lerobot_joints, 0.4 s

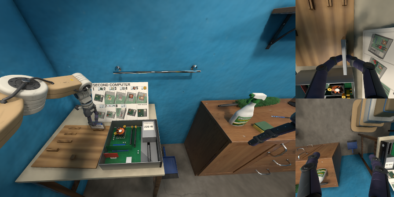R joints 158 50 -133 122 -82 39 59, 300 -364 1109, 0 0 -100, 0 100 0, 126, tips 0 -74 146, 0 74 147. L joints 96 27 -127 47 -67 27 -62, 492 403 869, -3 0 -100, 100 8 -3, 3, tips 0 9 145, 0 -10 146. Torso joints 511. Base. Camera 108 10 1394, 79 9 -61, 11 -99 0
{"right_j1.pos": 158.0, "right_j2.pos": 49.6, "right_j3.pos": -133.3, "right_j4.pos": 122.0, "right_j5.pos": -81.7, "right_j6.pos": 39.2, "right_j7.pos": 59.3, "right_grip.pos": 100, "right_thumb_x.pos": 0.0, "right_thumb_y.pos": -74.4, "right_thumb_z.pos": 146.1, "right_index_x.pos": 0.0, "right_index_y.pos": 73.7, "right_index_z.pos": 146.7, "left_j1.pos": 95.9, "left_j2.pos": 27.1, "left_j3.pos": -127.1, "left_j4.pos": 47.1, "left_j5.pos": -67.4, "left_j6.pos": 27.1, "left_j7.pos": -61.6, "left_grip.pos": 2, "left_thumb_x.pos": 0.0, "left_thumb_y.pos": 9.4, "left_thumb_z.pos": 145.1, "left_index_x.pos": 0.0, "left_index_y.pos": -10.3, "left_index_z.pos": 146.1, "t1.pos": 510.8, "forward.pos": 0.0, "left.pos": 0.0, "turn_left.pos": 0.0}

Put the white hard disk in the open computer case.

{"right_j1.pos": 158.0, "right_j2.pos": 49.6, "right_j3.pos": -133.3, "right_j4.pos": 122.0, "right_j5.pos": -81.7, "right_j6.pos": 39.2, "right_j7.pos": 59.2, "right_grip.pos": 100, "right_thumb_x.pos": 0.0, "right_thumb_y.pos": -74.4, "right_thumb_z.pos": 146.1, "right_index_x.pos": 0.0, "right_index_y.pos": 73.6, "right_index_z.pos": 146.8, "left_j1.pos": 105.2, "left_j2.pos": 28.7, "left_j3.pos": -123.1, "left_j4.pos": 54.9, "left_j5.pos": -77.0, "left_j6.pos": 26.1, "left_j7.pos": -55.4, "left_grip.pos": 0, "left_thumb_x.pos": 0.0, "left_thumb_y.pos": -9.5, "left_thumb_z.pos": 134.9, "left_index_x.pos": 0.0, "left_index_y.pos": 19.5, "left_index_z.pos": 129.2, "t1.pos": 510.9, "forward.pos": 0.0, "left.pos": -0.2, "turn_left.pos": 0.0}
